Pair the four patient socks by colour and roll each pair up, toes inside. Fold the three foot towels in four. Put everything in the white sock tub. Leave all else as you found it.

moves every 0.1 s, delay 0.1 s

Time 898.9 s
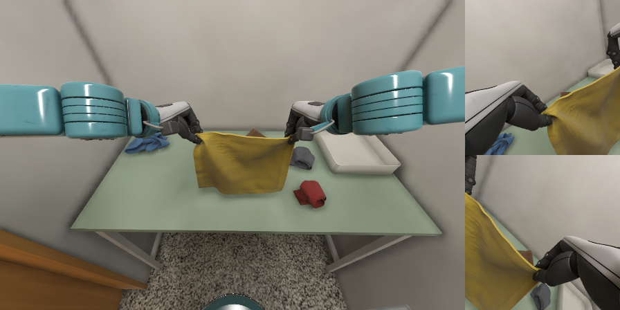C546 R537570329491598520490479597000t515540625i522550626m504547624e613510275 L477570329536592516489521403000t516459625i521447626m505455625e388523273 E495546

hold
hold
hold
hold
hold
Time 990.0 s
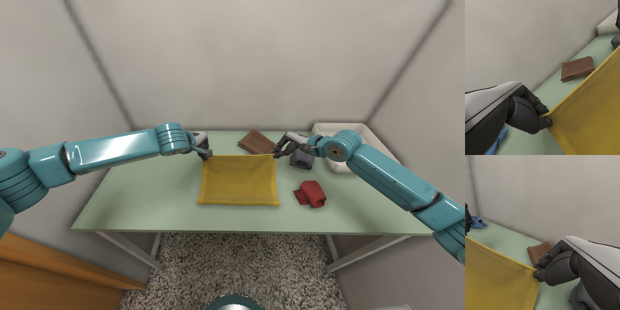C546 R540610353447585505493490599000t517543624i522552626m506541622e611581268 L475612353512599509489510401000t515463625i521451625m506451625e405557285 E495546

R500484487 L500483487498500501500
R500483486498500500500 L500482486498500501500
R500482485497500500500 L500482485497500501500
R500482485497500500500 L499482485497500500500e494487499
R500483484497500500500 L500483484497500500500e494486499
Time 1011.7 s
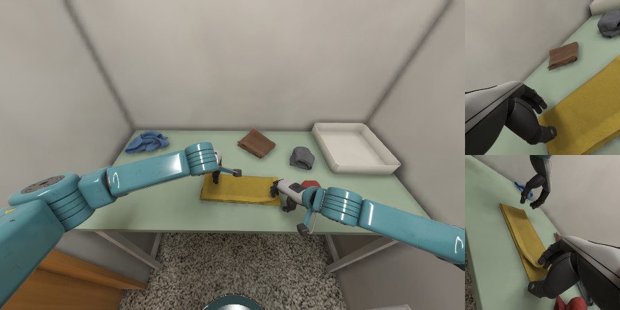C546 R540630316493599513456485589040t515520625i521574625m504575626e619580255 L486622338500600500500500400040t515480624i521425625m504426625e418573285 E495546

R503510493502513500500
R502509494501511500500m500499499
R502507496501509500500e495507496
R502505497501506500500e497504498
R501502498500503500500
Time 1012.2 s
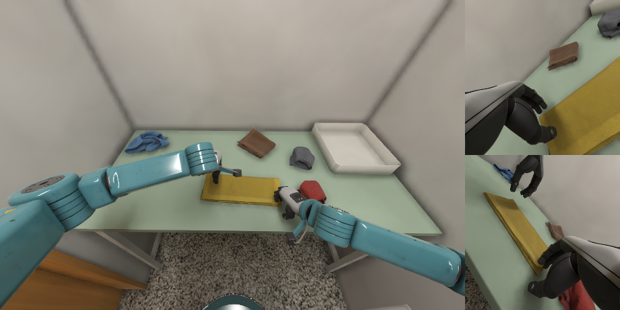C546 R542635314496599517477483596040t515520625i521574625m504574625e616587250 L486622338500600500500500400040t515480624i521425625m504426625e418573285 E495546

R500501499
hold
hold
Ri500500501m501500501
Rm500492502
Rm500491501
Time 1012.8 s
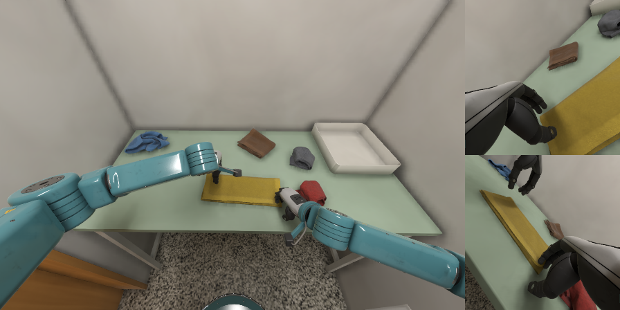C546 R542635313496599517479483596040t515520625i521575626m504574626e616588250 L486622338500600500500500400040t515480624i521425625m504426625e418573285 E495546

Rm500489499
Rm500488498
Rm500488497
Rm500488497
hold
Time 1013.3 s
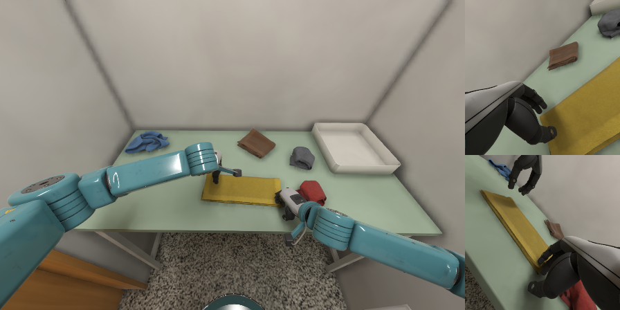C546 R542635313497599517479483596030t515520625i521574626m504556624e616588250 L486622338500600500500500400040t515480624i521425625m504426625e418573285 E495546

hold
Rm500499499
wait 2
R498484502499496500500
R497471503499493500500
R498477503499494500500
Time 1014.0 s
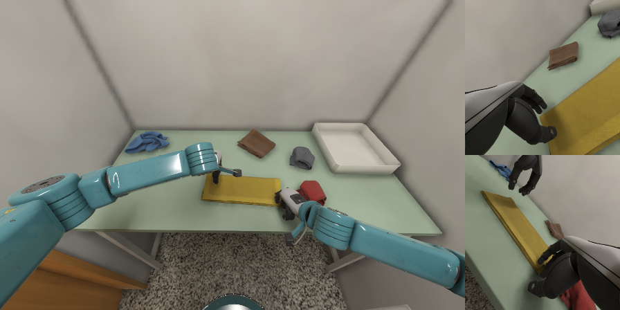C546 R542633313496599516478483596027t515520625i521574626m504550622e616587251 L486622338500600500500500400040t515480624i521425625m504426625e418573285 E495546

R499491501
hold
hold
hold
R500499501500498500500t500501500i500499499m500518503
R499497503499495500500t500499499i500500499m500524503
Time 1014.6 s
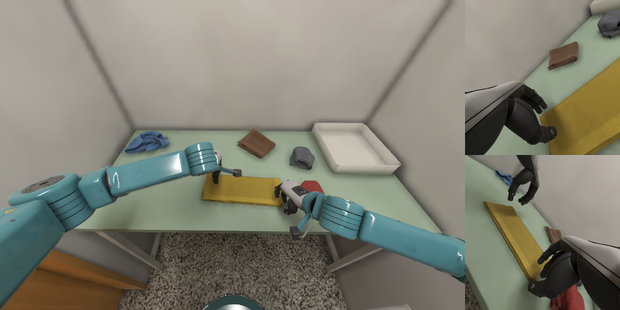C546 R541627314495599515472484595027t515520625i521574626m504550622e618584253 L486622338500600500500500400040t515480624i521425625m504426625e418573285 E495546

R497494506498492499500t500499500 L501501500500501500500e499497501
R495492508498489499500t500499500m500509501 L501502500
R494492509498486499500 L501502500500501500500
R495492509498485499500 L501502499500501500500
R494492509498484499500 L502502499
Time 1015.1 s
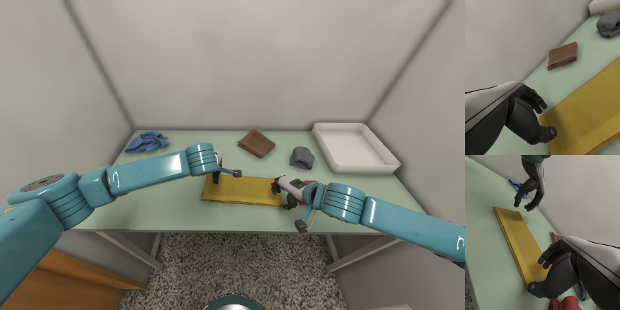C546 R540624317495599512457487589040t515519624i521574625m504574625e619580257 L486622338500600500499500400040t515480624i521425625m504426625e418573285 E495546

R493493510498484499500 L502502499500501500500
R493495510498484499500 L502502500500502500500
R493496510498484499500 L501502500
R492497510498485499500 L501502499500501500500
R492498510499485499500 L501502499500501500500
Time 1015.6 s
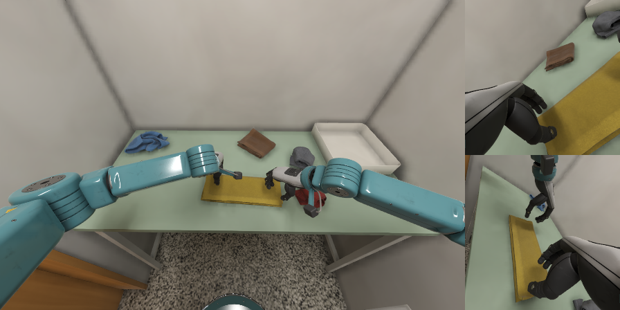C546 R536621322494600506433492574040t515519624i521574625m504574625e618575264 L487623338500600500496500400040t515480624i521425625m504426625e418573285 E495546

R492500509499484499500 L501502500
R492501509499484498500 L501502500500501500500
R492502510499484498500 L502502500
R491503510499484499500 L502502500500501500500
R490503510499484499500 L501502499500502500500
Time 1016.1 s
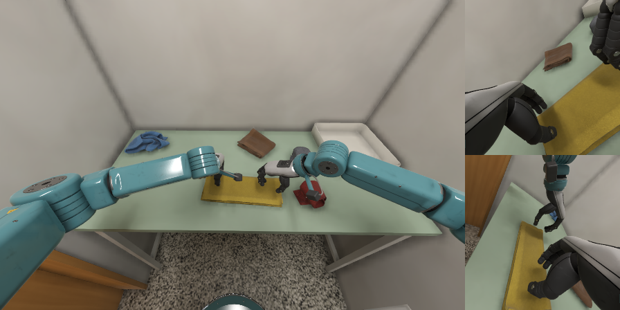C546 R532621327496600503414495552040t515519624i521574625m504574625e613574272 L488624338500600500495500400040t515480624i521425625m504426625e418574285 E495546

R490504509500485498500 L501502499
R490506509500485498500 L501502500500501500500
R491507509499484498500 L502502500500501500500
R491507509500485498500 L501502500
R491507508500487499500 L501502500500501500500
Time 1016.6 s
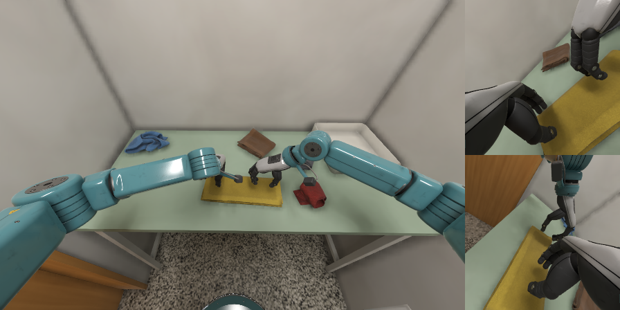C546 R527624332498600500403498525040t515519624i521574625m504574625e605575281 L489625337500600500492500400040t515480624i521425625m504426625e418574285 E495546

R493506506500490499500
R495504504500493499500 L501501499
R497502502
hold
hold
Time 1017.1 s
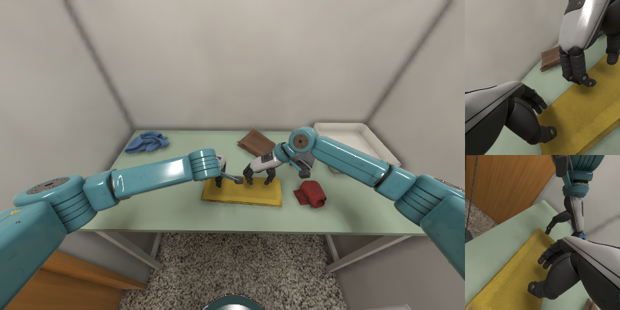C546 R524626334500600500400500509040t515519624i521574625m504574625e598576285 L489626337500600500491500400040t515480624i521425625m504426625e419574285 E495546

R501503500 L500503501
R501507500 L500507501
R500512500 L500511500
R499514500500499500500 L500514500
R500516500 L500517500
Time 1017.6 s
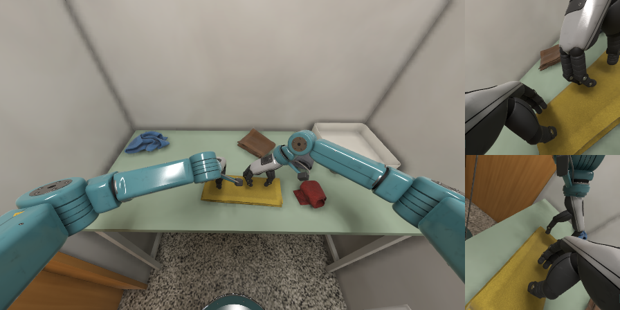C546 R524630334500600500400500509040t515519624i521574625m504574625e598577285 L489629337500600500492500400040t515480624i521425625m504426625e419576284 E495546

R501516500e498503499 L500516500
R500513500 L500513500501501500500
R500508501 L500509500
R500505500 L499505500500500500500
L500501500
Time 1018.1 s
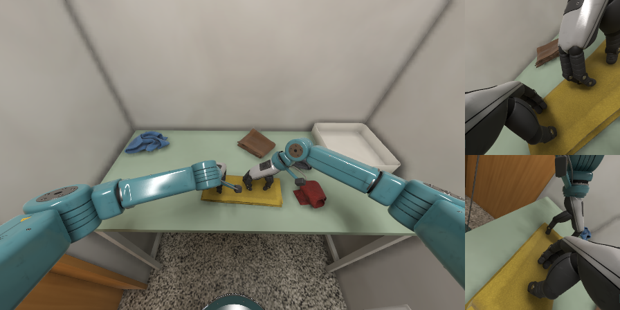C546 R524636334500600500400500508040t515519624i521574625m504574625e596579284 L489636337500600501491501400040t515480624i521425625m504426625e420579283 E495546

R500500500
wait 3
R500501500 L500501500
L500503500
L500503500
R500501500 L500503500
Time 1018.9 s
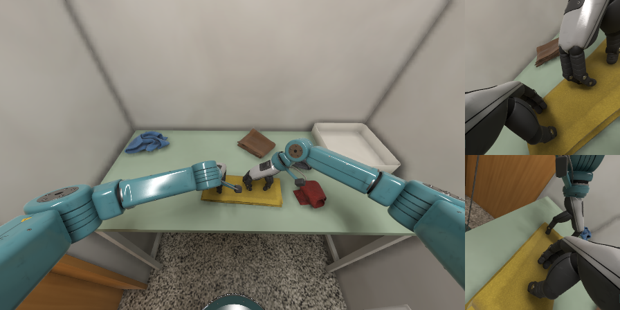C546 R524636334500600500400500509040t515519624i521574625m504574625e596579284 L489637337500600500491500400040t515480624i521425625m504426625e420579282 E495546

hold
L500502500
R500501500
Rt500501500
Lm500499501
Lt500501501
Rm501501500
R500501499500501500500 L500502501500502500500
R500501497500503500500 L500502501500503500500
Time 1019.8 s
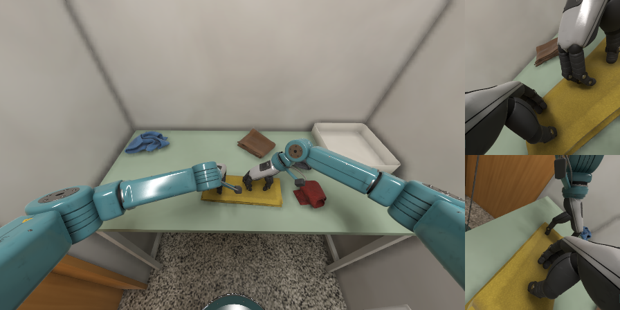C546 R524637334500600500400500509040t515519624i521574625m504574625e596580284 L489637338500600500491500400040t515480625i521426625m504426625e420580282 E495546

R500501495500506500500 L501502502500505500500
R500501493500508500500i500500501 L502502502500508500500m500498500
R501502492500509500500m499500500 L502501503500509500500t500501499
R500502491500510500500 L502502503499510500500
R500501491499510500500t501500500 L502502503499510500500i501500501m500498501
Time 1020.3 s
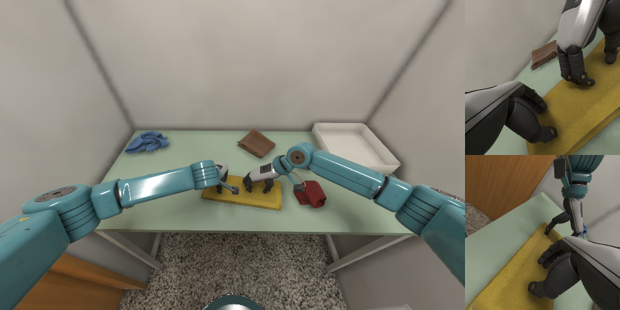C546 R524637332500600500402500519040t515520624i521574626m505575625e600580282 L490637338500600501480501402040t515481625i521426625m504426625e419579283 E495546

R500502490499510500500 L503501503500511500500
R500502491500510500500t501499500 L504502503500511500500
R501502491500510500500i500500499 L504502503500510500500
R501501491500510500500m500499500 L504502503500510500500t501500501i500499500
R501502491500511500500 L505502503500511500500
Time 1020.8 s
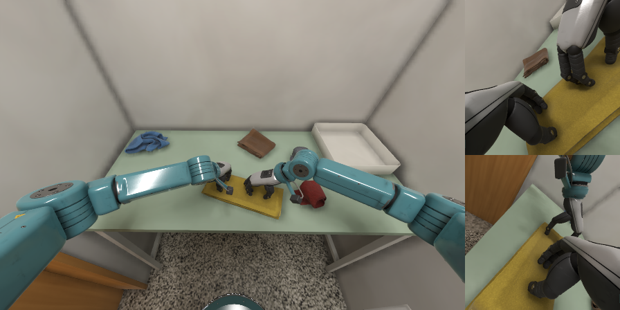C546 R524637327500600500407500537040t515519624i521574626m504575625e604581277 L492637340500600500463500407040t515481624i521427626m504426625e418577284 E495546

R500502491499511500500 L505502502500511500500m499497500
R500502491499510500500i500501500 L506502502499511500500
R500502491500510500500m501500500 L507502503499511500500
R501502491500510500500 L508502503500510500500i500498500
R501502492500511499500 L508502502500510500500
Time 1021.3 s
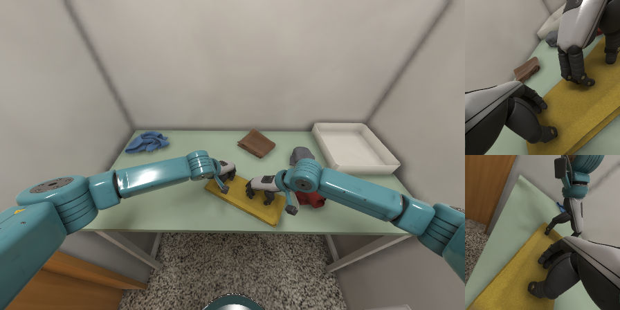C546 R524637323500600500416499554040t515519624i521575625m504574625e606583273 L495637341500600500446500416040t516481625i521426626m504425625e419574285 E495546

R501502492500511499500 L508502502500511500500t500500499m500499501
R501502492499510500500 L508502501500511500500i500498499m501499501
R501502492499510500500 L508502501500511500500
R501502492500510500500i500499500 L509502501500511500500
R501502492500511500500 L509502501500510500500m500499500
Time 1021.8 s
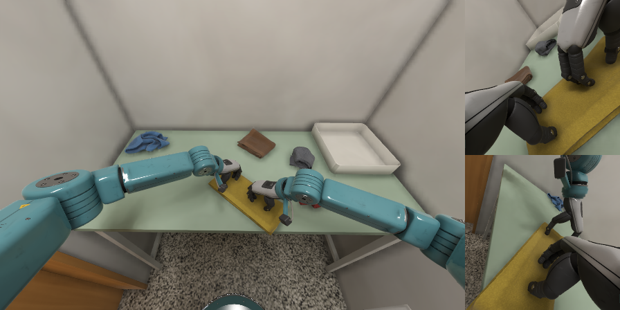C546 R524637318500600500427500569040t515519624i521575625m505575625e606586269 L499638342500600500431500428041t515481624i521425625m504425625e422572287 E495546

R501502493500511500500m499499500 L510502500499510500500t500494499i500503500m500502499
R500502492499510499500 L510502500499511500500t501488499i500507500m500504499
R500502493499510499500 L511501501500511500500t501484497i500510499m500505499
R500502493500511500500i500500501 L510501501500511500500t501490498i500507499
R501502493500511500500 L511502500500511500500t500497500i500503500m500503501
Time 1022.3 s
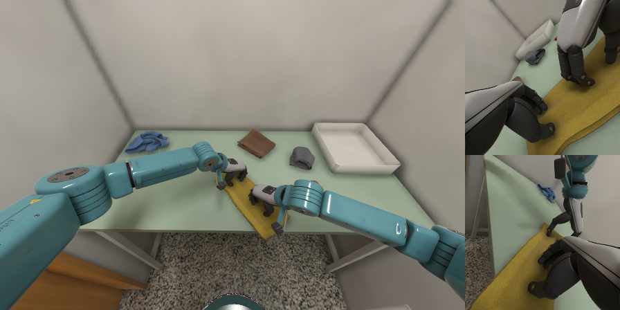C546 R524637314500600500441500581040t515519624i521574625m504574625e605590265 L504638342500600500419500442025t516471623i521431624m504430624e427571289 E495546

R501502493500510499500 L511502500500510500500t499502502i500499501
R500503493499510499500 L511501500500510500500t499503502
R500502494499511500500t501499500 L511502500500511500500m500500501
R501502494500511500500m501500500 L512502499500511500500m500501500
R501502494500510499500i501499499 L512502498500510500500t500501500
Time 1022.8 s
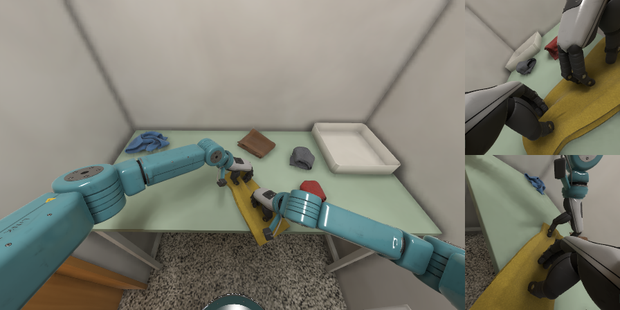C546 R524637311499600500458500591040t515520624i521575626m504574625e603595261 L509638343500600500409500458022t515470624i521434625m504433625e434572289 E495546

R501502494499510499500 L512503498500510501500
R501502494499511499500 L512502498500510500500m500500501
R500502495500510500500i500499500 L512502498500510500500
R500502495500509500500 L511502498500509500500
R501502496499507499500t500499501i499499500 L508502498500507500500t500500501
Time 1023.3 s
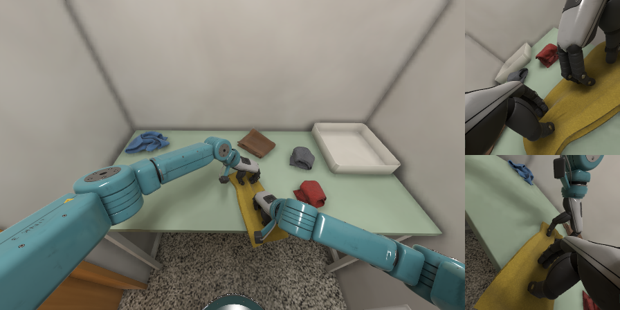C546 R524637308499600500476499597040t515519624i522574625m505574625e599599258 L515638342500600500403500475023t515472624i521434625m504435625e443572289 E495546

R501502498499504499500m499500501 L506502499500505500500
hold
R501503499500501500500t500499500m499501500
Lt500498499
hold
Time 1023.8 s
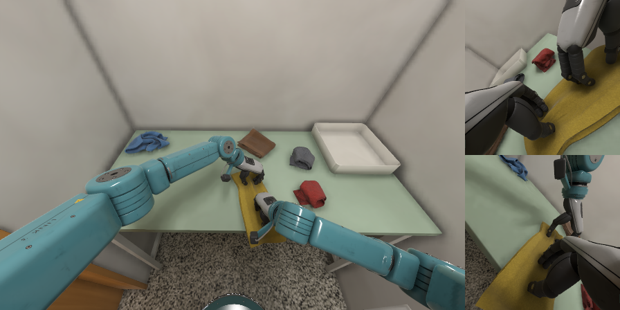C546 R524637307499600501483499598040t515519625i521574625m504574626e597601257 L518638341501600500401501483024t515473625i521434625m504435625e447572289 E495546

hold
Li500500501
hold
R500502500t500496500i500502500m500502500
R501499499m500503500 L500498499t500501500i500498500m500498500
R501495499502499500500t500496500 L499492499t500504500i500495500m500495500
R501490497505498500500 L498485500500499499500t500506500i500494500m500493500
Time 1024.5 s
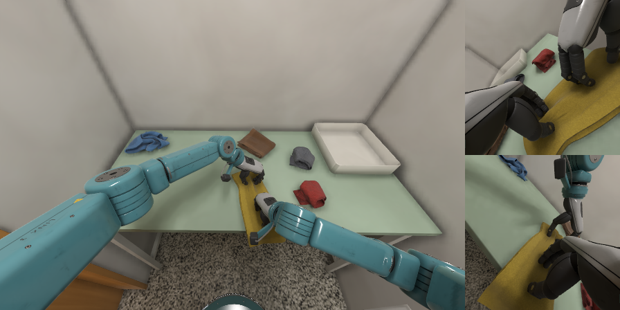C546 R524636307500600501483499599043t515517625i521576625m504576625e597601257 L518637341501600500401501483024t515472624i521433625m504434625e447572289 E495546

R501486495507498501500 L496478500500498499500
R501487492508498501500t500501500m500499500 L495475500500497498500t500503500
R502492490510497502500 L493476500500496497500
R502498487511497502500 L489478500500493497500
R503501485512497503500 L484479500501491497500
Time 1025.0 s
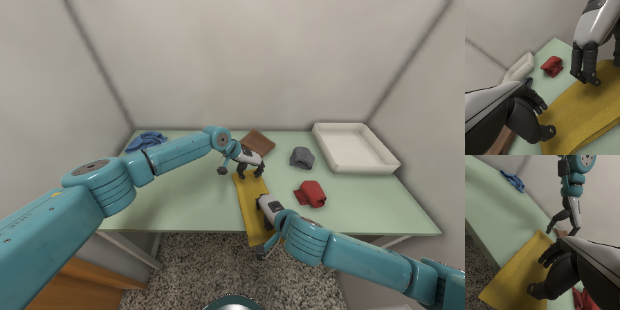C546 R525631304497599516479484596045t515517625i521576625m504576625e601600253 L516625341504600501403504477035t515478624i521428625m504428625e438568291 E495546

R502502482513497503500 L480480500502489496500e464491499
R503503479513497503500 L476481500502487495500e461491496
R502503478513497504500 L474482500502486495500e461492493
R503504478514498504500 L472484500502485495500
R503505480514499504500e510494477 L472486499501485496500
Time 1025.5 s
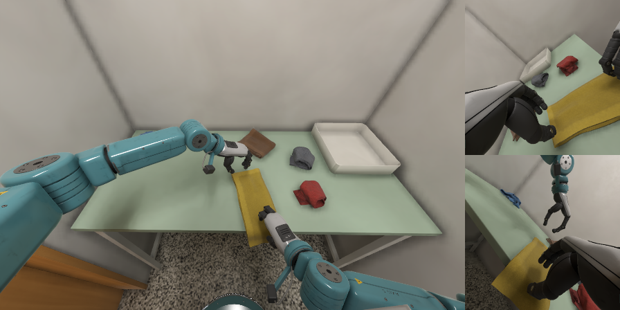C546 R526632294490592538476461589044t515517625i521576625m504576625e609598240 L504615341511599506411512457035t515478624i521428625m504428625e420564290 E495546

R503504481513499503500 L473487499501485496500
R502505483512499503500 L475488500502486497500
R502507485512499503500 L476489499502486497500
R502509486512500503500 L475490499502486498500
R502511487511500503500 L475491500502486498500
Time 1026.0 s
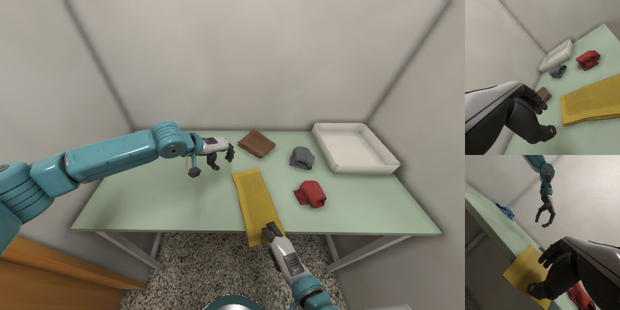C546 R527634286484580558477440577044t515517625i521576625m504576625e612595229 L491608341515598513426520435035t515478624i521428625m504428625e404563283 E495546

R502512488511500503500 L475491500502486498500
R502514488511500503500 L475492499502486498500
R502514489510500503500 L476494499502487499500
R501513491508500503500 L479496500501488499500
R501510493506500502500 L484497500501491499500
